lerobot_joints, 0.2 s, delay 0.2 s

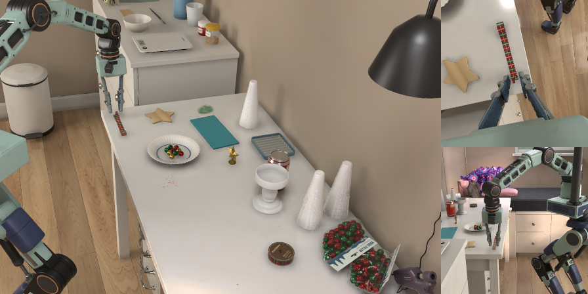R joints -95 62 -11 57 4 66 132, 69 629 43, 11 -10 -99, -70 -71 -1, 25. Torso joints 268. Camera 1040 -737 995, -31 77 -56, 91 41 6
{"j1.pos": -94.6, "j2.pos": 62.5, "j3.pos": -11.3, "j4.pos": 57.4, "j5.pos": 3.8, "j6.pos": 66.2, "j7.pos": 131.6, "grip.pos": 18, "t1.pos": 268.0}

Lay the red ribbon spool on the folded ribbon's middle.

{"j1.pos": -94.1, "j2.pos": 56.1, "j3.pos": -12.2, "j4.pos": 60.1, "j5.pos": 1.1, "j6.pos": 69.8, "j7.pos": 126.7, "grip.pos": 25, "t1.pos": 267.9}
